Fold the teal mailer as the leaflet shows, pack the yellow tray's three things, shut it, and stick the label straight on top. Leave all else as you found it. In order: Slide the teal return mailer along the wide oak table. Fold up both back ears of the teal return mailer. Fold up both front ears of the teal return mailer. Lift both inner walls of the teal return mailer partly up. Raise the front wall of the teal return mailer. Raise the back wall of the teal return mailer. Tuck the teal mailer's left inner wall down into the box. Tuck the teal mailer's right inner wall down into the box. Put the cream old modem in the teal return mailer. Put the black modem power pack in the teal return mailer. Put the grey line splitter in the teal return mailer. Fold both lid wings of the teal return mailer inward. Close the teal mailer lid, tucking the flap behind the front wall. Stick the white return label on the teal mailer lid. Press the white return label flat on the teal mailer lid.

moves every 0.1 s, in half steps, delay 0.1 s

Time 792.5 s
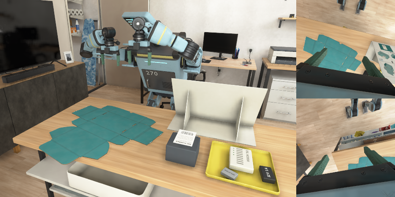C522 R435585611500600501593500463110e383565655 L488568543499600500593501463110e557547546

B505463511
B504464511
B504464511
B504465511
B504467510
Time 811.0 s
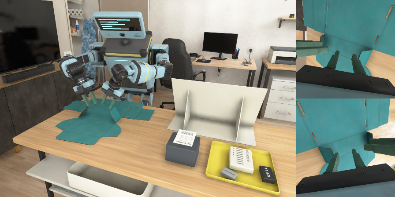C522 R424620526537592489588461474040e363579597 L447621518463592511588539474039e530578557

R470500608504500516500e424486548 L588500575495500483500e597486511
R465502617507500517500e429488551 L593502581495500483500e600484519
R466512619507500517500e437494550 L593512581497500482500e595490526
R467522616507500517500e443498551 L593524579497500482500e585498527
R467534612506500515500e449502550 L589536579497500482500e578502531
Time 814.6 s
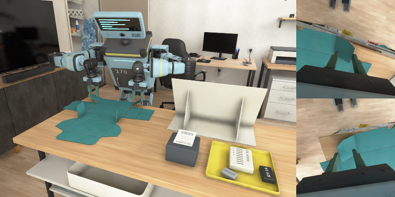C522 R411631583503600499596497472041e339578617 L487632559497600501596503472040e565577566

R486532504 L514532496
R496534501500500498490 L504532497500500502491
R500528500500500500500 L500526498
R506514499 L494514503500500500500
R512502496 L488502504e487496492
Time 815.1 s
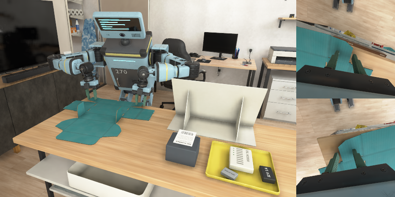C522 R408639583509600498596490472041e335583623 L490639558491600503596510472040e570582569

R514486496e508486487 L486488504e489486492
R514472496 L486472504
R521460495 L479460507
R531458491499500496500 L469458511
R547462487497500490500 L453462513503502508500
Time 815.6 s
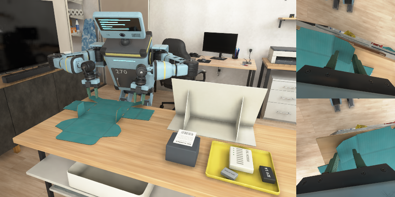C522 R411633582508600498596492472044e338579619 L487633559492600502596508473043e567577567

R560468483496500484500 L440468517504502516500
R568476480495500481500 L434478518505500521500
R572488479492500477500 L428490521506500523500
R574506479492500475500e519520481 L426506521508500525500e472518488
R570520479492500473500e518526485 L428520519508500527500
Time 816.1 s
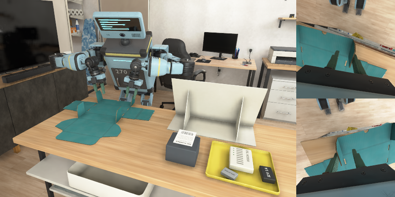C522 R427627578523597493593476473041e344580612 L470627564477597507593524472040e559579563

R558540483492500475500 L442540515508500525500
R545550487493500481500 L455548513505500519500
R525534494496500488500 L475534508502500512500
R508512497
hold
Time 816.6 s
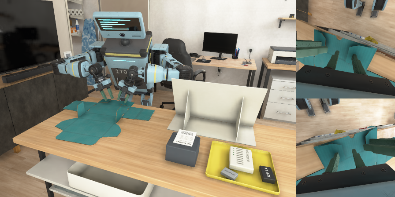C522 R439635574538592489588460474041e346588611 L459636567462592511588540474041e556587563

hold
R500474500 L498474500
R500444500 L498444500
R500426500 L500428500
R494424499 L508426497500500498500e502458498
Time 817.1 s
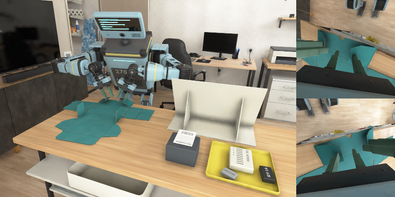C522 R439627574539591488588459474041e346584610 L458628567461591511588540474040e556583562

R456424493503500506500 L534424471499500494500e517450505
R415428485504500514500 L564428444498500488500
R392458482504500516500 L582458429498500484500
R386496481504500516500e457486549 L585496424496500484500
R382534482507500517500e463502546 L587532422495500483500
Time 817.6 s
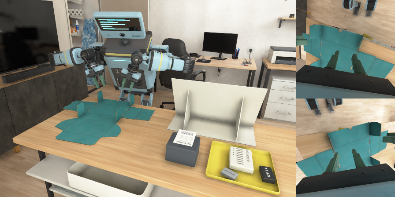C522 R424612572532594490590466474041e341576615 L470612557468594509590533473040e562574565

R382554480507500519500e465512546 L589554422495500483500
R380566480505500519500 L591564419495500483500
R382564480505500517500 L589562422495500483500
R378566482505500517500 L591564419493500483500
R386558483505500517500 L584560424493500483500e509512507
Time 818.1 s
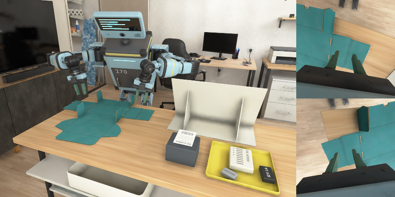C522 R393625567517598495594482472041e332579627 L494625536483598506594518472040e570578569

R429536489 L554538453e505504503
R477512495501500506500 L518512485
R498502500
hold
hold
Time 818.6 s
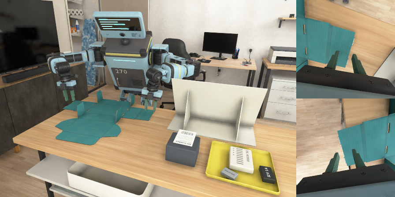C522 R377633564509600498596491472041e330581631 L506634526490600503595510472040e572579570

hold
hold
L498500500
hold
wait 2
R501518496 L498518498
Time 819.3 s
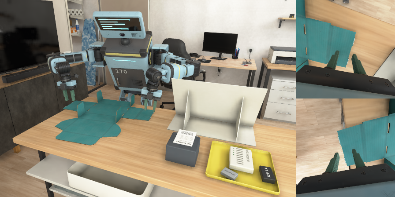C522 R377633564509600497596491472041e330581631 L505634526491600503595510472040e572579570

R503534493 L496534499
R503536495 L498536498
R502524498 L498524498
R504514499 L496512501
R508506497 L492506503
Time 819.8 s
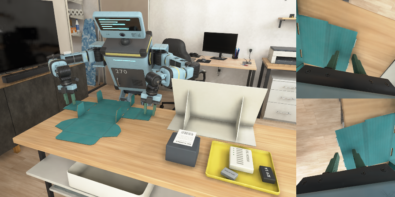C522 R378640563509600498596491472041e331584630 L504640525491600503595510472040e571582570

R512502496 L488502504
R514500496 L484502504
L488502504
hold
hold
